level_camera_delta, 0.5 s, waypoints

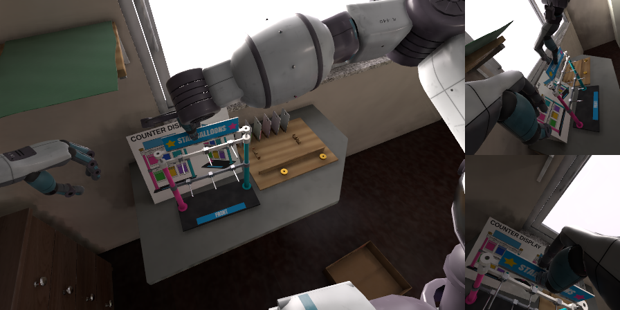R -138 471 482, -1 100 9, -27 -9 96, 0, tips 22 48 153, 31 64 155, 6 67 154. L -375 447 306, 11 98 18, -54 20 -82, 24, tips 21 -35 153, 30 -80 155, 6 -80 155. Base. Camera 865, -4 77 64, 100 5 0

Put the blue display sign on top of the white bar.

R501506501501501499500t504522492i499485494m500493497 L500500500500500500501t500500500i500500500m500500500 B500500500
